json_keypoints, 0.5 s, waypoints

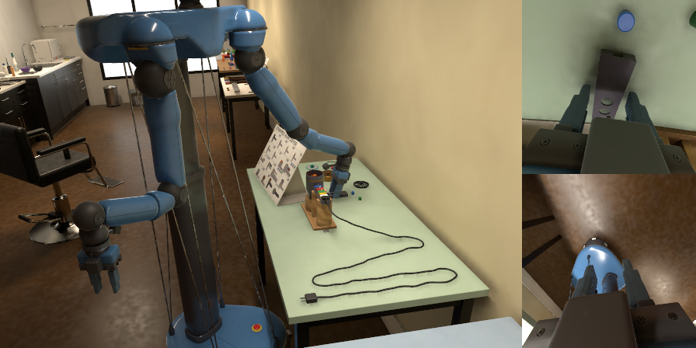R 132 -520 188, 0 0 -100, -82 -58 0, 40. L 226 618 20, -18 -18 -97, 71 -71 0, 54. Base. Camera 1028 -940 886, -57 72 -40, 79 61 -5
{"right": {"points": [132.7, -520.6, 308.2, 157.0, -502.9, 188.2, 107.9, -537.5, 188.2]}, "left": {"points": [247.8, 639.4, 135.5, 252.1, 591.4, 19.6, 199.8, 643.6, 19.5]}, "base": [0.0, 0.0, 0.000]}

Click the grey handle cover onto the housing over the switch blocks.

{"right": {"points": [132.8, -520.5, 308.3, 157.1, -502.8, 188.3, 108.0, -537.4, 188.3]}, "left": {"points": [247.7, 639.3, 138.1, 233.1, 610.4, 22.1, 218.9, 624.6, 22.1]}}
